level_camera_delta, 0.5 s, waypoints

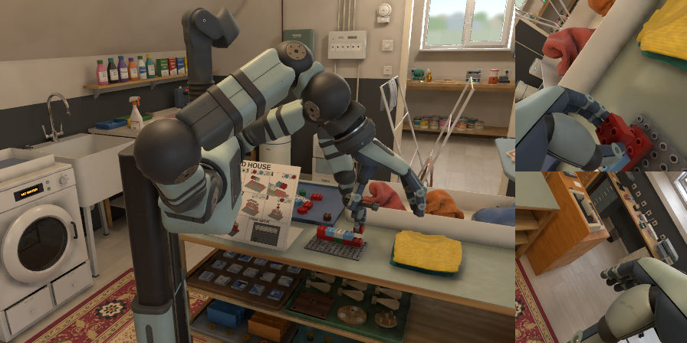R 196 260 599, 0 100 0, 99 0 -12, 81, tips 13 -10 103, 18 89 104, 3 90 105, -11 90 102. L 334 624 1261, 0 100 0, -48 0 -88, 26, tips 13 -19 104, 19 -58 105, 5 -58 105, -8 -35 47. Base. Camera 701, -1 31 95, 100 2 0

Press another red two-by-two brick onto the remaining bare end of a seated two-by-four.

R500500500500500500500 L501504500501499499485t501483496i499509498m499508497r500500500 B500500500
